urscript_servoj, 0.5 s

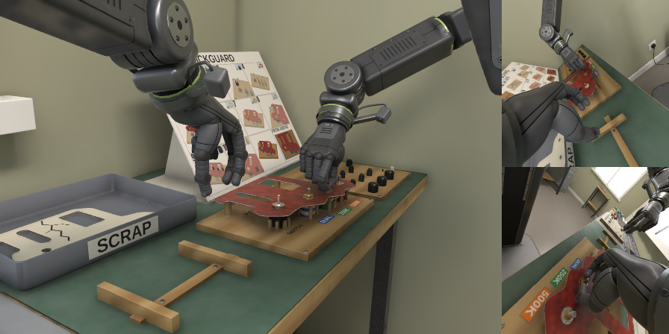R joints 81 35 -113 88 129 -49 -87, 445 -77 29, -2 5 -100, -42 90 6, 3, tips 14 27 90, 15 50 90, 5 36 57, -8 33 52, -18 33 47. L joints 82 73 -104 129 83 -38 -14, 383 177 108, 0 0 -100, -38 92 0, 40, tips 13 -13 104, 20 -66 105, 6 -65 105, -8 -34 56, -18 -33 50. Torso joints 796. Base. Camera -68 461 273, 78 -57 -26, -59 -81 1
servoj([1.4124, 0.6102, -1.9659, 1.5311, 2.2602, -0.8563, -1.5123]) # right
rq_move(244) # right
set_thumb([0.014, 0.027, 0.090]) # right
set_index([0.015, 0.050, 0.090]) # right
set_middle([0.005, 0.036, 0.057]) # right
set_ring([-0.008, 0.033, 0.052]) # right
set_little([-0.018, 0.033, 0.047]) # right
servoj([1.4289, 1.2686, -1.8186, 2.2461, 1.4464, -0.6686, -0.2490]) # left
rq_move(129) # left
set_thumb([0.013, -0.013, 0.104]) # left
set_index([0.020, -0.066, 0.105]) # left
set_middle([0.006, -0.065, 0.105]) # left
set_ring([-0.008, -0.034, 0.056]) # left
set_little([-0.018, -0.033, 0.050]) # left
set_torso([0.796])
set_base([0.000, 0.000, 0.0000])

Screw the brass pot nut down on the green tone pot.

servoj([1.4439, 0.6879, -2.0244, 1.6625, 2.1997, -0.6102, -1.2527]) # right
rq_move(235) # right
set_thumb([0.014, 0.025, 0.090]) # right
set_index([0.015, 0.052, 0.090]) # right
set_ring([-0.008, 0.033, 0.053]) # right
set_little([-0.018, 0.033, 0.048]) # right
servoj([1.4294, 1.2664, -1.8183, 2.2435, 1.4476, -0.6696, -0.2490]) # left
rq_move(130) # left
set_index([0.020, -0.065, 0.105]) # left
set_middle([0.005, -0.066, 0.105]) # left
set_ring([-0.009, -0.034, 0.056]) # left
set_little([-0.017, -0.033, 0.050]) # left
set_base([0.000, 0.000, -0.0001])
